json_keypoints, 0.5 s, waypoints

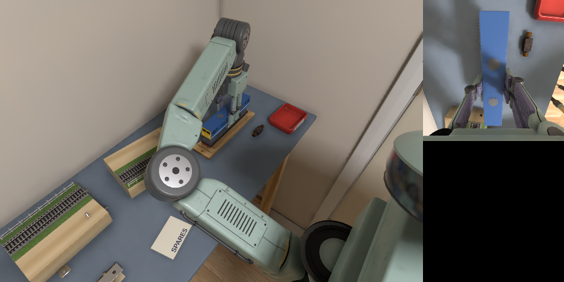R 637 -246 80, 0 0 -100, -100 0 0, 36. Base. Camera 298 276 636, 41 -54 -74, -79 -61 1
{"arm": {"points": [637.5, -246.3, 200.0, 665.4, -245.8, 80.0, 609.6, -246.1, 80.0]}, "base": [0.0, 0.0, 0.000]}

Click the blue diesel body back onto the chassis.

{"arm": {"points": [638.2, -245.1, 188.7, 662.3, -245.4, 68.7, 613.9, -245.4, 68.7]}, "base": [0.1, -0.7, 0.000]}
